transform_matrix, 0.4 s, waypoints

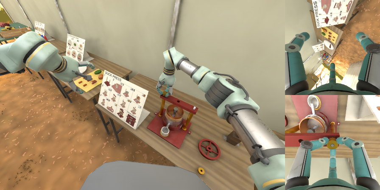R 639 -80 253, 0 0 -100, 88 48 0, 25, tips 0 -20 146, 17 10 146, -17 12 146. L 509 344 442, 64 18 -74, -71 -22 -67, 130, tips 0 74 147, 63 -36 147, -63 -36 147. Base. Head 6 44. Camera 110 11 736, 71 7 -70, 10 -100 0
right matrix: -0.478 0.879 -0.003 0.639 0.879 0.478 -0.003 -0.080 -0.001 -0.004 -1.000 0.253; gripper: 0.025; thumb: 0.000 -0.020 0.146; index: 0.017 0.010 0.146; middle: -0.017 0.012 0.146
left matrix: 0.279 -0.712 0.644 0.509 -0.960 -0.218 0.175 0.344 0.015 -0.667 -0.745 0.442; gripper: 0.130; thumb: 0.000 0.074 0.147; index: 0.063 -0.036 0.147; middle: -0.063 -0.036 0.147
base: 0.000 0.000 0.000
head: 0.099 0.764

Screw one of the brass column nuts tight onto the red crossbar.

right matrix: -0.130 0.991 -0.005 0.638 0.991 0.130 -0.001 -0.080 0.000 -0.005 -1.000 0.255; gripper: 0.010; thumb: 0.000 -0.005 0.139; index: 0.000 0.003 0.137; middle: -0.003 -0.005 0.135
left matrix: 0.279 -0.711 0.645 0.509 -0.960 -0.217 0.176 0.343 0.015 -0.668 -0.744 0.442; gripper: 0.131; middle: -0.063 -0.037 0.147
head: 0.098 0.764
